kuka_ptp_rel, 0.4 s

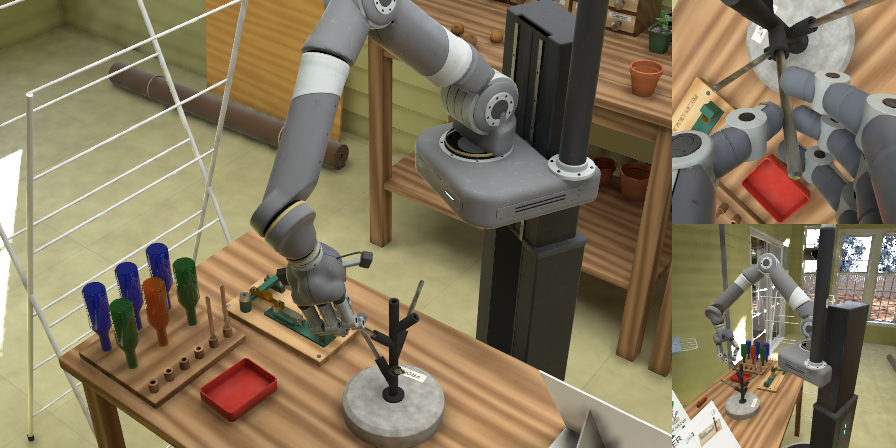R joints -8 40 25 100 -32 78 -46, 453 237 283, -38 -9 -92, 43 87 -26, 4, tips 0 -12 175, 30 6 176, 0 15 178, -30 7 176. Torso joints 870. Base. Camera 925 1433 1388, -30 -76 -58, -92 38 -3

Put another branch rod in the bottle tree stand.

PTP_REL {A1 -0.48, A2 1.26, A3 -0.11, A4 -0.32, A5 -0.29, A6 0.46, A7 -0.17}
GRIP(0.0)
